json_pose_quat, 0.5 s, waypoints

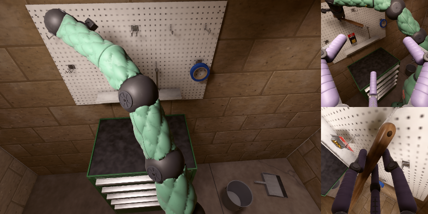R 714 -429 1650, 44 -67 -60, 58 -30 76, 32. L 321 81 1719, 18 -98 -7, -92 -19 34, 102. Camera 27 -61 1987, 45 -53 -72, -76 -65 0
{"right": {"position": [0.714, -0.429, 1.650], "rotation": [0.442, 0.805, 0.392, 0.056], "gripper": 0.032}, "left": {"position": [0.321, 0.081, 1.719], "rotation": [0.521, 0.634, -0.365, 0.440], "gripper": 0.102}}

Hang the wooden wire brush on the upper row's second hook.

{"right": {"position": [0.720, -0.427, 1.633], "rotation": [0.479, 0.819, 0.306, 0.080], "gripper": 0.023}, "left": {"rotation": [0.521, 0.633, -0.366, 0.440]}}
